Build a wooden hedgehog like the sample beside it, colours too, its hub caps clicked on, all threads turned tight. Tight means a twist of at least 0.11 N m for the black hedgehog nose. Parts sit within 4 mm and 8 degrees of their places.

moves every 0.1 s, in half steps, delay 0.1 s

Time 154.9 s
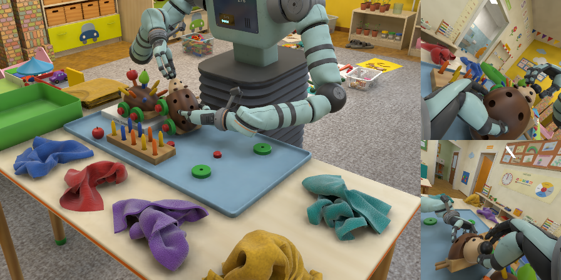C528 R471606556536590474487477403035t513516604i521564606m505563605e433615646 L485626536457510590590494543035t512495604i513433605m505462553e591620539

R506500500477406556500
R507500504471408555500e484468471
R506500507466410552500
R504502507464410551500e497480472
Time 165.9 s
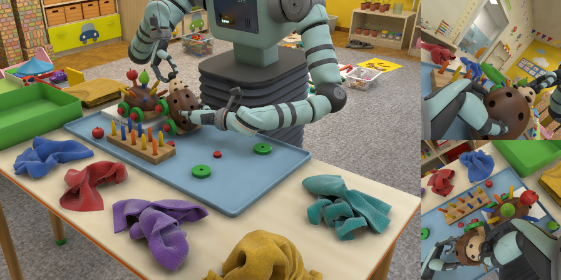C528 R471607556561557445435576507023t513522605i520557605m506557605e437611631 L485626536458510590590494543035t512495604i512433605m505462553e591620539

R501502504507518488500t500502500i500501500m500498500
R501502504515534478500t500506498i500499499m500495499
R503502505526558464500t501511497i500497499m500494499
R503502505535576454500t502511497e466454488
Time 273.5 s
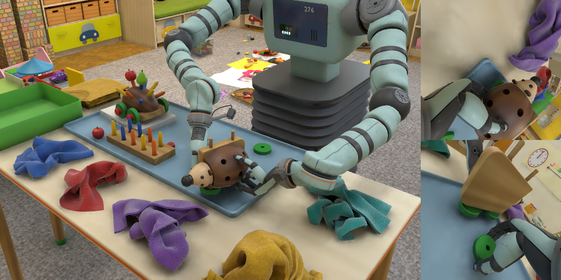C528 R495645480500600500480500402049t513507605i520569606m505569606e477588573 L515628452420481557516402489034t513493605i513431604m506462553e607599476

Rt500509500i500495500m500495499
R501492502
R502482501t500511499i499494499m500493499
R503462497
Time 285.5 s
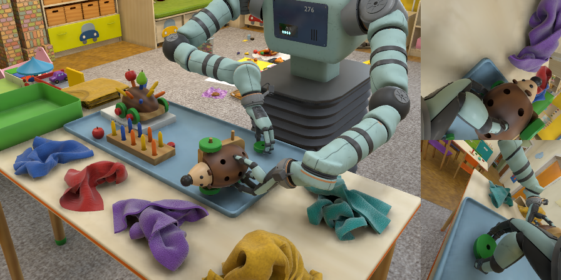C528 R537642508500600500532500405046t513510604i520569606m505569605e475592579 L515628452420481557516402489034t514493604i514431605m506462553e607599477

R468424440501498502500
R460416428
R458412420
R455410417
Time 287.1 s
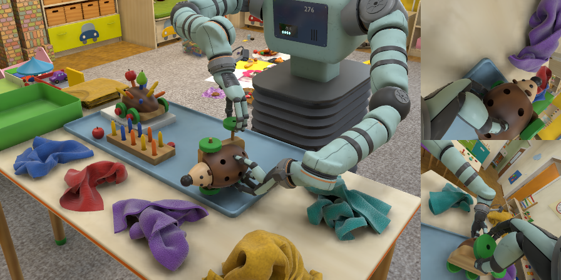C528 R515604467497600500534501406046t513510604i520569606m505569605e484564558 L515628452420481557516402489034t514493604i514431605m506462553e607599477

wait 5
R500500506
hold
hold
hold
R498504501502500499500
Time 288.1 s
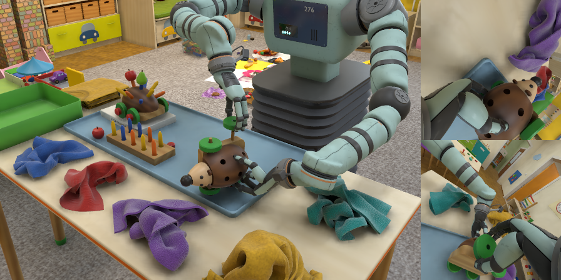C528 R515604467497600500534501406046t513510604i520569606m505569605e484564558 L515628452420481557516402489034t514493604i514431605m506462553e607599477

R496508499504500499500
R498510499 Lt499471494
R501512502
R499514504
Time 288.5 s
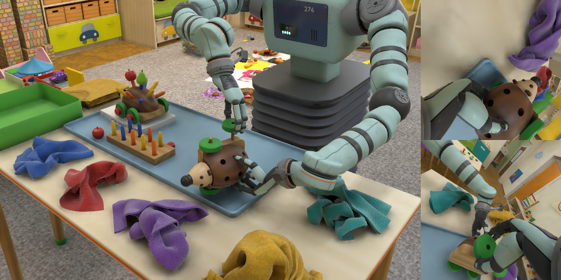C528 R514605466498600502534503406046t513510604i520569606m505569605e485565557 L515628452420481557516402489034t514493604i514431605m506462553e607599477

R499512504
Rt499511499
R501502504
R501504504
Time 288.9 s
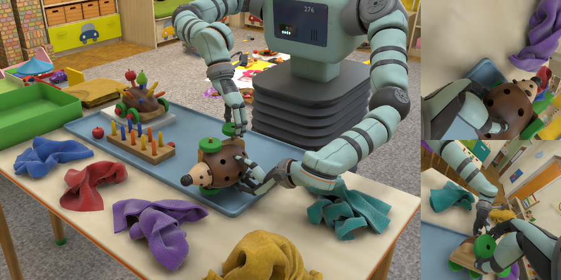C528 R514607466498600502534503406046t513510604i520569606m505569605e485566557 L515628452420481557516402489034t514493604i514431605m506462553e607599477

hold
R499502504
hold
hold
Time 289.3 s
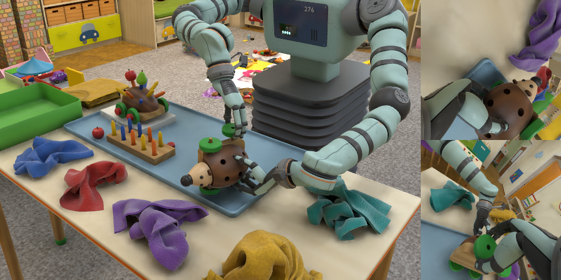C528 R514608466498600502534503406046t512510604i520569605m505569605e485566557 L515628452420481557516402489034t514493604i514431605m506462553e607599477

hold
R501512504
R501522504499500498500t501511499
R499522504
R499516502
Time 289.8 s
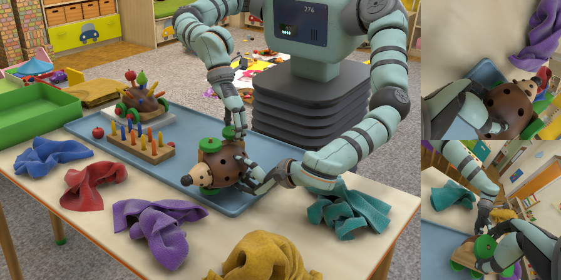C528 R514610466498600502534503406046t512510604i520569605m505569605e485568557 L515628452420481557516402489034t514493604i514431605m506462553e607599477

R501508504
R501504504
hold
hold
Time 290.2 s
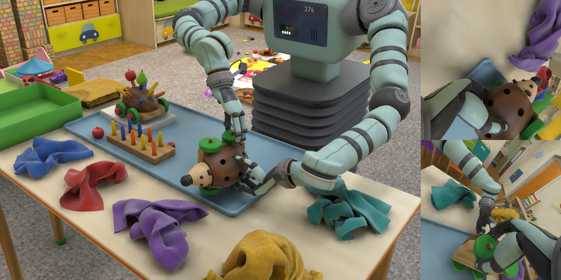C528 R514612466499600502534502406046t512510604i520569605m505569605e486569558 L515628452420481557516402489034t514493604i514431605m506462553e607599477

Rt501509499i499496499m500495499
Rt500503500i500499500m500498500
Rt500499500i500501500m500501500
Rt500499500i500501500
Rt500498500i500502500m500502500
Rt500498500i500503500m500503500
Rt500494500i500506500m500506500
Rt500494500
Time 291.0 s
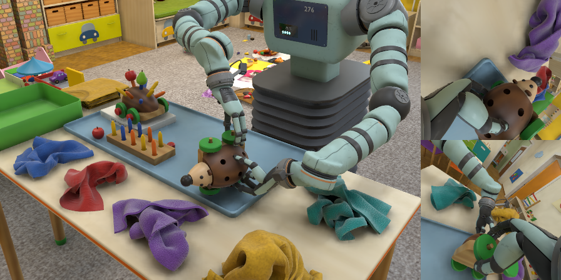C528 R514612466499600502534502406053t512507605i520572605m505572605e486569558 L515628452420481557516402489034t514493604i514431605m506462553e607599477

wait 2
Ri500501500
hold
R501498504
R500492506
R498484509498502501500
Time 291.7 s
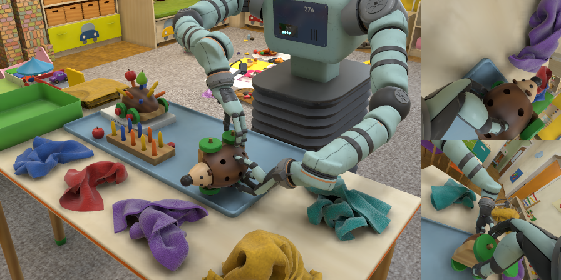C528 R514612466499600502534502406062t512502605i520577605m505577605e486569557 L515628452420481557516402489034t514493604i514431605m506462553e607599477

R495474520498504501500
R493466537500506500500
R488466557499510498500e452470537
R484478574499514498500
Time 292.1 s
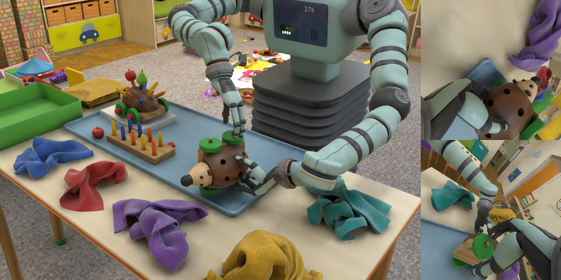C528 R513607470498600501532502405063t512502605i520577605m505577605e481566561 L515628452420481557516402488034t514493604i514431605m506462553e607599477

R481504586500516500500
R480530590499518498500
R481560586501518498500
R483582577501518498500
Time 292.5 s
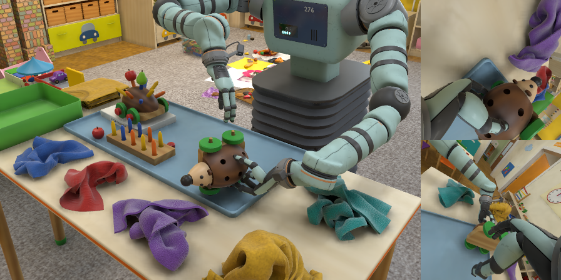C528 R509607487499600500520500402063t512502605i520577605m505577605e468564574 L515628452420481557516402489034t514493604i514431605m506462553e607599477

R487592559500516500500
R491590544500512500500
R494578533502508499500
R497560521500506500500
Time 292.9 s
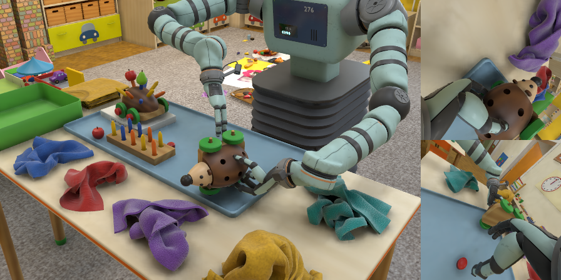C528 R506625500500600500509500400063t512502605i520577605m505577605e464575585 L515628452420481557516402489034t514493604i514431605m506462553e607599476

R501542510500502500500
R501526504
hold
hold
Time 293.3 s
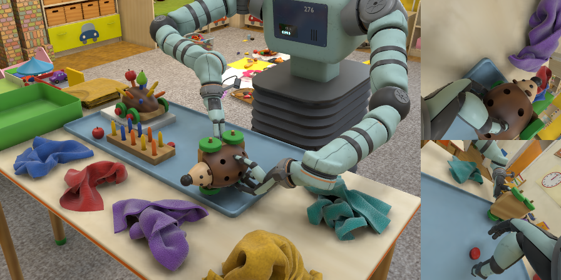C528 R506635502500600500506500400063t512502605i520577605m505577605e465581588 L515628452420481557516402489034t514493604i514431605m506462553e607599476

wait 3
R501502502
hold
R501502502
hold
R501502502
hold
hold
R501502502t500503500i500497500m500497500
R501506502t500508500i500492500m500492500
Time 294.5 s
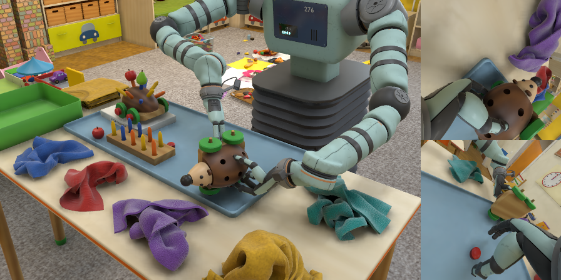C528 R506635502500600500506500400063t512502605i520577605m505577605e465581588 L515628452420481557516402489034t514493604i514431605m506462553e607599477

R501510502t500512500i500488500m500488500
R501512502t500503500i500497500m500496500
R501512502t501508499i499496500m500496499
R501514502t500501500i500498500m500497500
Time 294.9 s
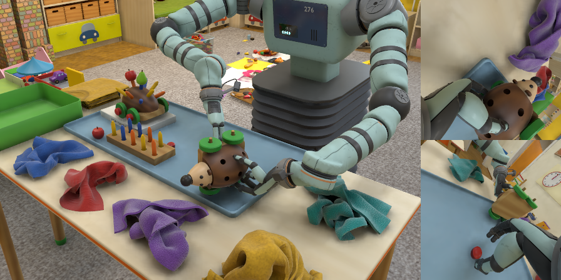C528 R506637502500600500506500400044t512510605i520568605m505567605e465582588 L515628452420481557516402489034t514493604i514431605m506462553e607599477

R501516502t500504500i500495500m500496500
R501518502t500507499m500496499
R501522502t502520496i499490498m500491497
R501526502t500502500i500498500m500499500
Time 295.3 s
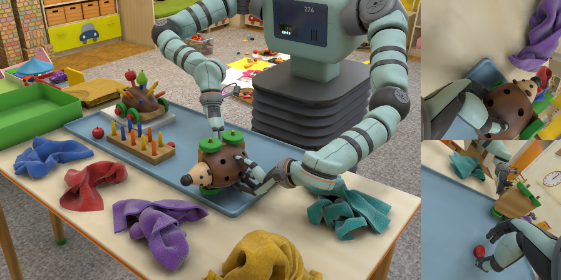C528 R506640502500600500506500400037t513515604i520564605m505564605e466584588 L515628452420481557516402489034t514493604i514431605m506462553e607599476

R501524502t500495501i500501500m500502501
R501518502
R501510502498500501500i500502500
hold
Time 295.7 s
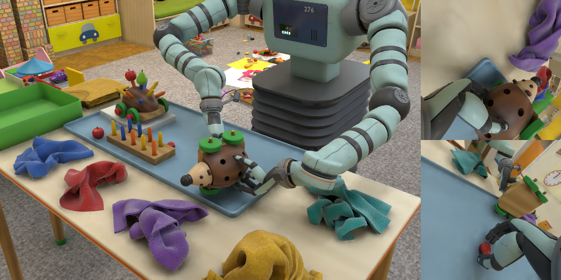C528 R506645502500600500506500400033t513517604i520562605m505563605e467587588 L515628452420481557516402489034t514493604i514431605m506462553e607599476

hold
Rt500503500i500498500m500498500
Rt500508500i500492500m500492500
Rt500512500i500489500m500489500
Rt500512500i500489500m500489500
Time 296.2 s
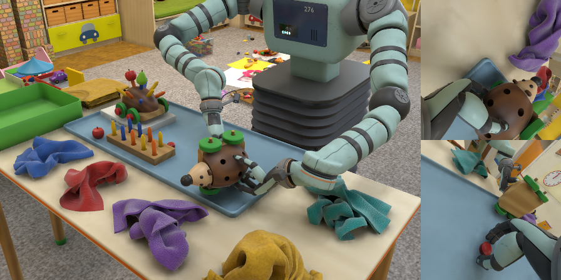C528 R506645502500600500506500400030t513518604i520561605m505561605e467587588 L515628452420481557516402489034t514493604i514431605m506462553e607599477

Rt500502500i500499500m500499500
Rt500506498i500500499m500500499
Rt501510497i499498499m500498498
Rt501511497i499496499m500496498
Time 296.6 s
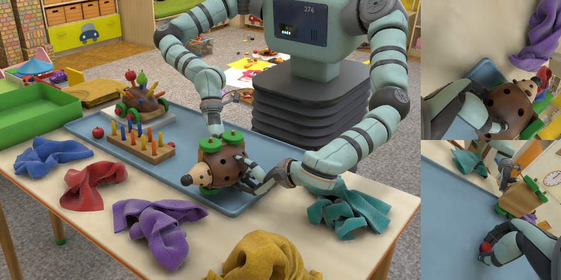C528 R506645502500600500506500400020t513522605i520555605m505555605e467587588 L515628452420481557516402489034t514493604i514431605m506462553e607599477

R501500502t501510497i499494499m500494498
R501494502
R502482499
R504464493
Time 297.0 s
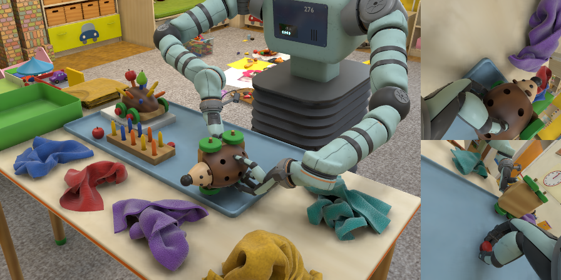C528 R506645502500600500506500400017t513524604i520554605m506554605e467587588 L515628452420481557516402489034t514493604i514431605m506462553e607599477

R506444482
R508424469501500502500
R514408457
R516398444
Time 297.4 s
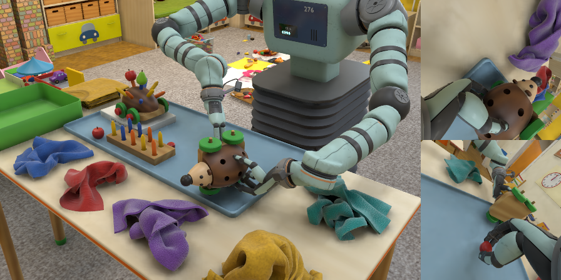C528 R507633498499600500506500400017t513524604i520554605m506554605e466580584 L515628452420481557516402489034t514493604i514431605m506462553e607599476

R519398437500498500500
R523402428501498502500
R523412424501498502500
R522434426
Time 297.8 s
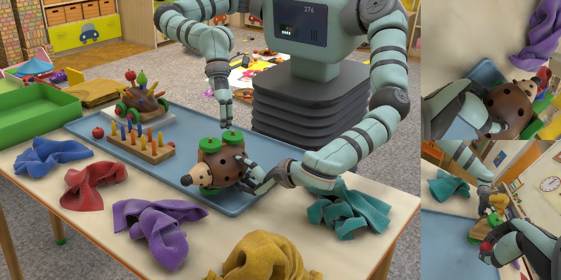C528 R510611483499600501507501400017t513524604i520554605m506554605e472567571 L515628452420481557516402489034t514493604i514431605m506462553e607599477

R518458435
R513486453
R506506469498500501500
R502516485
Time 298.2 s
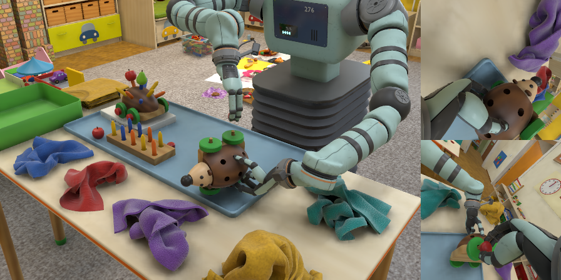C528 R514600469499600502508502400017t513524604i520554605m506554605e482561559 L515628452420481557516402488034t514493604i514431605m506462553e607599477

R499518498
R499512504
hold
hold
